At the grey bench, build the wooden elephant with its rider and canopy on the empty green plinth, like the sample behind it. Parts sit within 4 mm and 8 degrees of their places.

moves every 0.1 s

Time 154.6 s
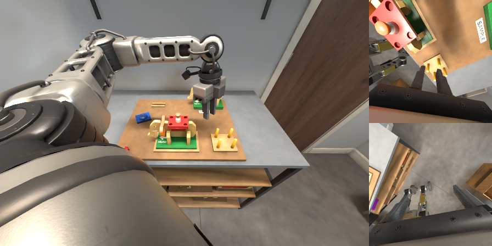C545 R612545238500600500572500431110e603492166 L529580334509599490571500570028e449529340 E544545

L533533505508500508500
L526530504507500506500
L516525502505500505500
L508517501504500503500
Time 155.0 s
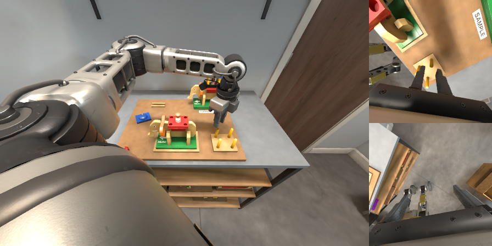C545 R612545238500600500572500431110e603492166 L538592336500600499571501570028e466532343 E544545

L503508501
hold
hold
hold
L500513500
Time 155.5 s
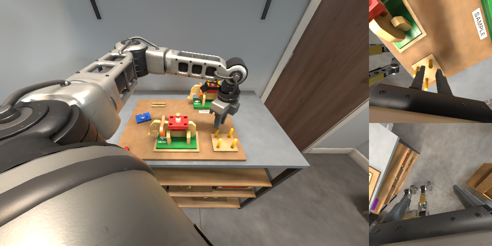C545 R612545238500600500572500431110e603492166 L539593336500600500571500570028e468532343 E544545

L501524500
L500525500
L500518500
L500510500
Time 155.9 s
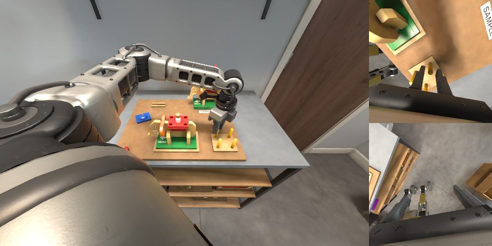C545 R612545238500600500572500431110e603492166 L539602336500600500571500570028e468536342 E544545

hold
hold
L500500500500500500472
hold
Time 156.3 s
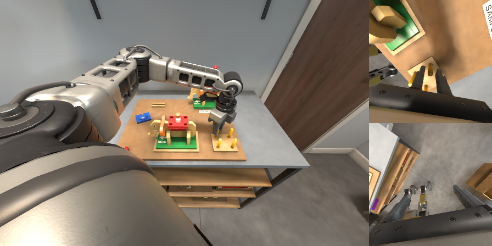C545 R612545238500600500572500431110e603492166 L539603336500600500571500570027e468537342 E544545

hold
hold
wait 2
L500485500500499500500
L498470500
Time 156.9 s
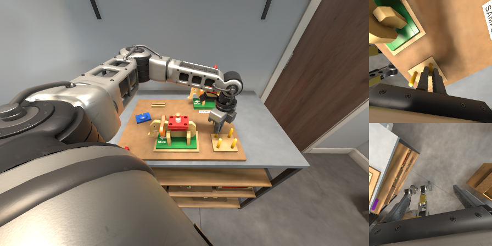C545 R612545238500600500572500431110e603492166 L539601336500600500571500571011e468536342 E544545

L493456500500498500500e490480500
L487451500499496500500e484478500
Re500500500 L479450500499495500500e478479498
L472454500500494500500
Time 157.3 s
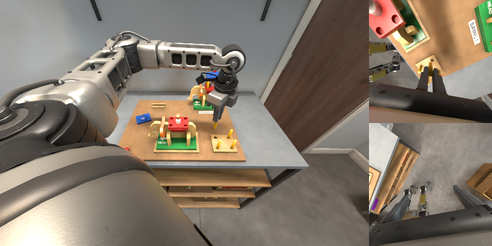C545 R612546238500600500572500431110e603492166 L534582336500600500567500574011e462528342 E544545

L466457500500494500500
L462459500500494501500
L458465500500494501500
L455470500500494501500
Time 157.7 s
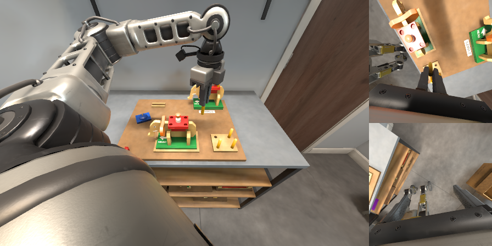C545 R612545238500600500572500431110e603492166 L518564336500600501560499580011e447523340 E544545

L450477500499494500500
L449485500499494500500
L453503500500495501500
L462519500500496501500
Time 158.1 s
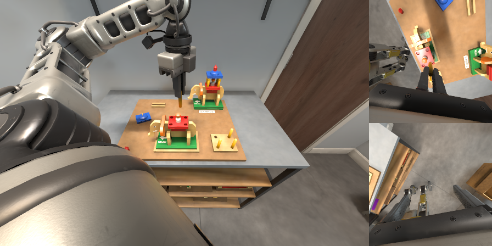C545 R612545238500600500572500431110e603492166 L498559336501600500554499584011e429526332 E544545

L476526501500496501500
L489524500
L498514500500499500500
hold
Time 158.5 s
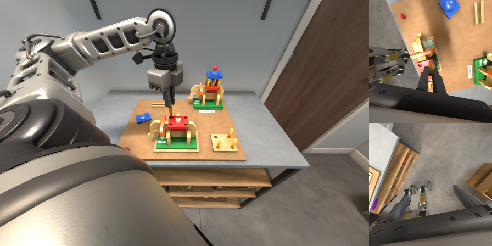C545 R612545238500600500572500431110e603492166 L491568336500600500550500586011e421530328 E544545

L500500500
hold
hold
L500502500
L500504500
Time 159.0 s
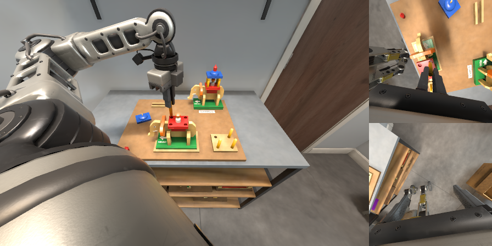C545 R612545238500600500572500431110e603492166 L491568336500600500550500586011e421530328 E544545

L500506500
L500506500
L500506500
L500505500
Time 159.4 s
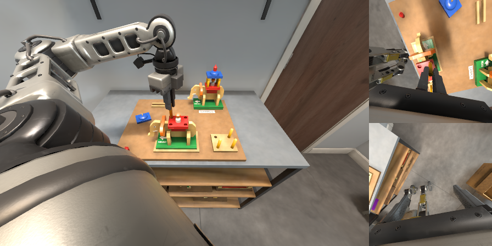C545 R612545238500600500572500431110e603492166 L491570336500600500550500586011e421530327 E544545

L500506500
L500505500
L500504500
hold
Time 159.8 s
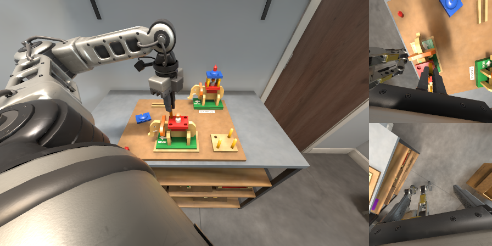C545 R612545238500600500572500431110e603492166 L491573336500600500550500586011e420530327 E544545

hold
hold
L500500500500500500517
hold
hold
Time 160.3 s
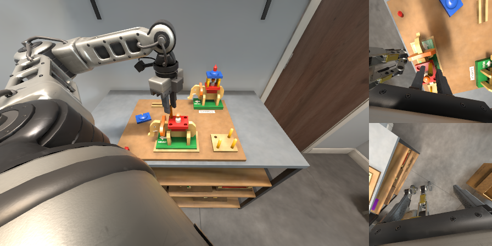C545 R612545238500600500572500431110e603492166 L491573336500600500550500586028e420530327 E544545

hold
L501493500
L501480500
L510474498
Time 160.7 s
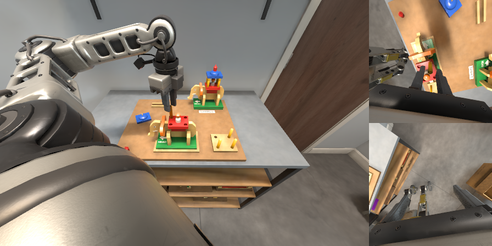C545 R612545238500600500572500431110e603492166 L491569336500600500550500586028e421530328 E544545

L527481492
L542495488e538487522
L548511486e543489521
L547521487e544494518
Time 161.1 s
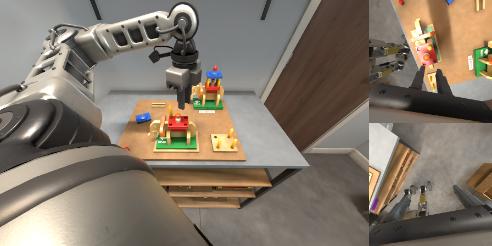C545 R612546238500600500572500431110e603492166 L506566332500600500550500586028e436525336 E544545

L545527487e544499515
L544530487e545501512
L543533487
L541534488
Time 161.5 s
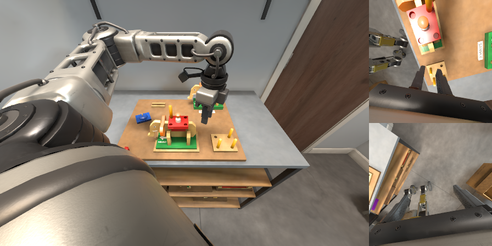C545 R612545238500600500572500431110e603492166 L525578326500600500550500586028e455526341 E544545

L537534489
L530531491
L520526495
L510518497
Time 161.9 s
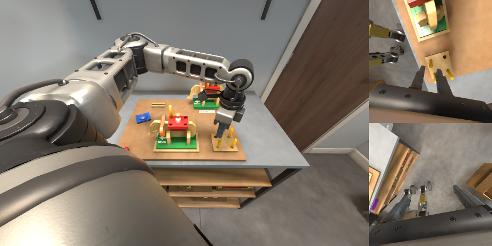C545 R612545238500600500572500431110e603492166 L538591322500600500550500586028e469531342 E544545

L504509499
L501502500
hold
hold
hold
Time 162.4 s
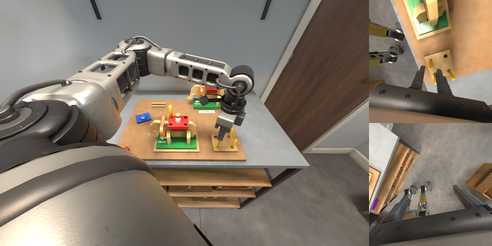C545 R612545238500600500572500431110e603492166 L539593322500600500550500586028e470532342 E544545

L500512500
L500524500
L500526500
L500519500
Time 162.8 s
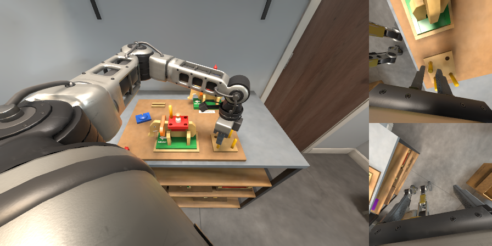C545 R612545238500600500572500431110e603492166 L539600322500600500550500586028e470535342 E544545

L500509500
L500503500
hold
L500500500500500500472
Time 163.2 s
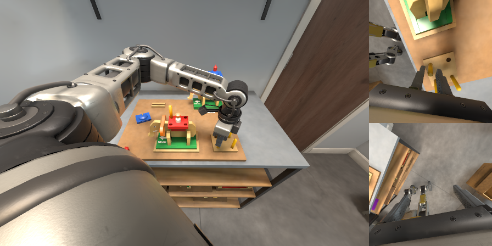C545 R612545238500600500572500431110e603492166 L539603322500600500550500586028e471536342 E544545

hold
hold
L500500500
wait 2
L500488500
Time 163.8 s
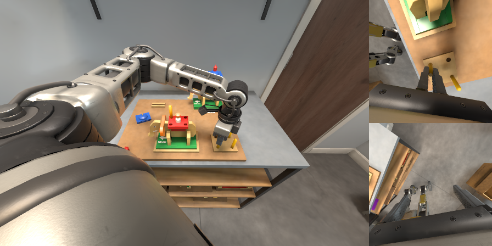C545 R612545238500600500572500431110e603492166 L539603322500600500550500586011e471536342 E544545

L498475501500498500500
Re500500501 L490464504500494500500e487481501
L481461507500490500500
L475460510500488500500
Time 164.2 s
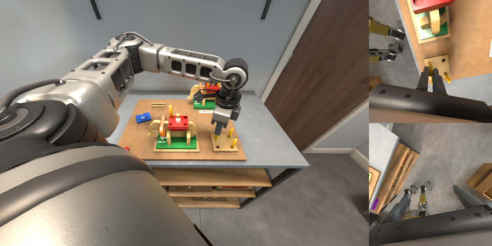C545 R612545238500600500572500431110e603492166 L534588324501600500541499591011e465530343 E544545

L472461511499487501500
L469463512499486501500
L468465513500485500500
L466467514500485500500
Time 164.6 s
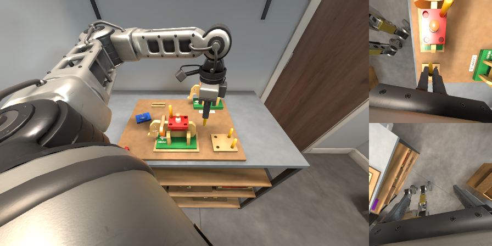C545 R612545238500600500572500431110e603492166 L522574329501600500524500597011e451525341 E544545

L465470514500486501500
L465479514500487501500
L467489513500489501500
L477502509500492501500
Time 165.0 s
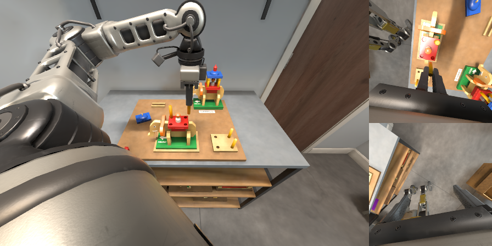C545 R612545238500600500572500431110e603492166 L506564335500600500503500600011e437525336 E544545

L489511505500495500500
L497511502
hold
hold
hold
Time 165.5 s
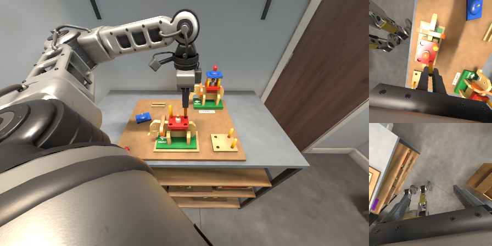C545 R612545238500600500572500431110e603492166 L505568336500600500500500600011e434526335 E544545

L500501500
L500503500
L500505500
L500506500
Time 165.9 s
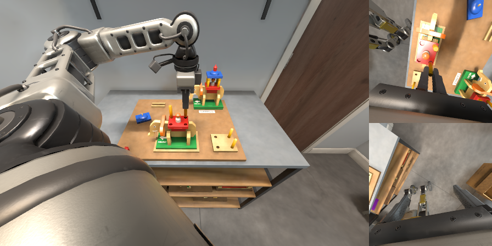C545 R612545238500600500572500431110e603492166 L505569336500600500501500600011e433527335 E544545

L500506500
L500506500
L500505501
L500505501
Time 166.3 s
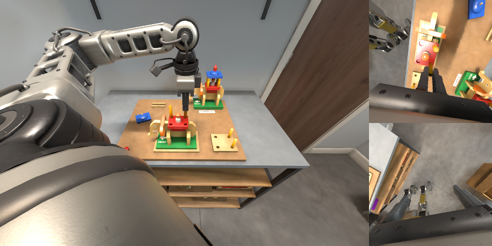C545 R612545238500600500572500431110e603492166 L505572336500600500501500600011e433527335 E544545

L500504500
L500503499
hold
hold
hold
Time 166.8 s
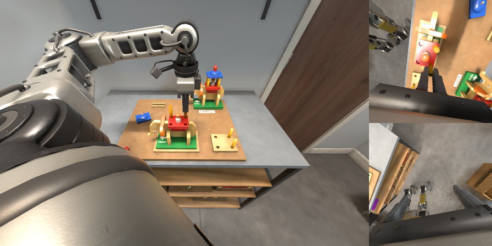C545 R612545238500600500572500431110e603492166 L505573336500600500501500600011e433528335 E544545

L500500501500500500517
hold
hold
hold
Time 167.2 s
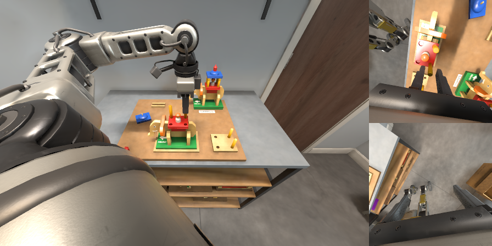C545 R612545238500600500572500431110e603492166 L505573336500600500501500600028e433528335 E544545

L500494499
L502482500
L513478500e515487505
L532488500e532485511
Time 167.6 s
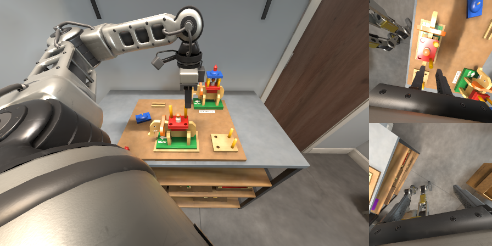C545 R612545238500600500572500431110e603491166 L508566336501600500501500600028e436525336 E544545

L547501500e547491515
L551511500e550495513
L550517499500500500500e549498509
L549520499e549502506
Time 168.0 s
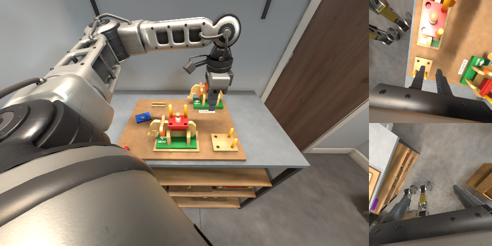C545 R612545238500600500572500431110e603491166 L530570336500600500501500600028e455522341 E544545

L548523500
L546528500
L542531500
L535534500
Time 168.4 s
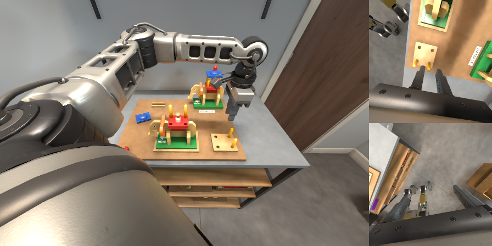C545 R612545238500600500572500431110e603492166 L548582336499600500500500600028e475525342 E544545

L526533501
L515528501
L506519500
L502509500
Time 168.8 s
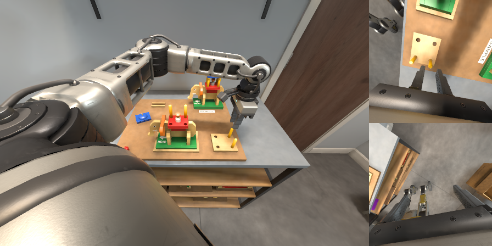C545 R612545238500600500572500431110e603492166 L554593336500600500500500600028e482531341 E544545

hold
hold
L499500500
L499506500
L500518500
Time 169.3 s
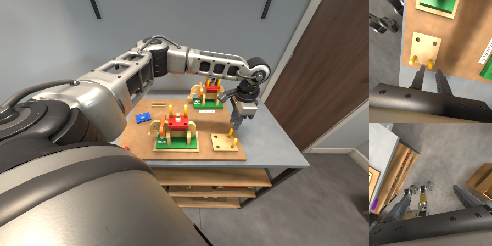C545 R612545238500600500572500431110e603492166 L554594336500600500501500600028e482531341 E544545

L501525500
L501522501
L500514500
L500506500
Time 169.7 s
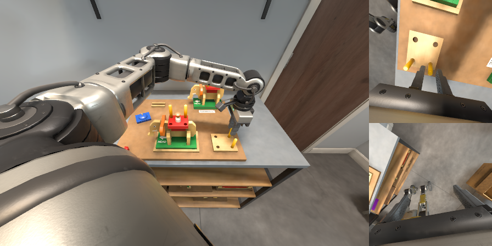C545 R612545238500600500572500431110e603492166 L554602336500600500501500600028e483536340 E544545

hold
hold
L500500500500500500472
hold
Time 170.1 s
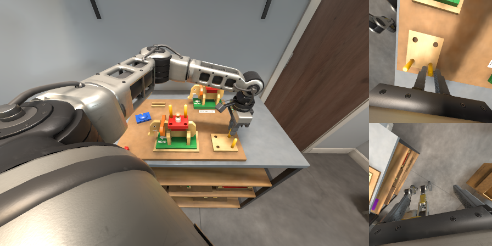C545 R612545238500600500572500431110e603492166 L554603336500600500501500600020e483536340 E544545

hold
hold
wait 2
L499486500
L495471499
